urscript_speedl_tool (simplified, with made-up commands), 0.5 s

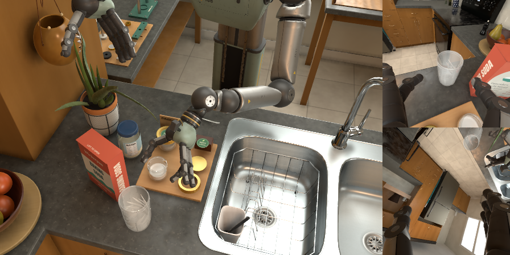R -205 521 698, 14 62 -77, 75 44 49, 126, tips 0 -75 145, 23 74 147, 0 74 147, -23 74 147. L -84 885 647, -54 47 -70, -79 0 61, 90, tips 0 57 145, 23 -98 133, 0 -51 147, -23 -101 131. Base. Camera 1062, 0 74 67, 100 0 0

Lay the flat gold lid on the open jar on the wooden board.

right: speedl(in_tool([0.005, -0.003, -0.003, 0.00, 0.00, 0.00]), a=5)
right: rq_move(0)
right: set_thumb([0.000, 0.000, 0.000])
right: set_index([0.000, 0.000, 0.000])
right: set_middle([0.000, 0.000, 0.000])
right: set_ring([0.000, 0.000, 0.000])
left: speedl(in_tool([0.001, 0.004, 0.001, 0.00, 0.00, 0.00]), a=5)
left: rq_move(67)
left: set_thumb([0.000, 0.000, 0.000])
left: set_index([0.000, 0.000, 0.000])
left: set_middle([0.000, -0.007, -0.002])
left: set_ring([0.000, -0.001, -0.002])
set_base([0.000, 0.020, 0.144])
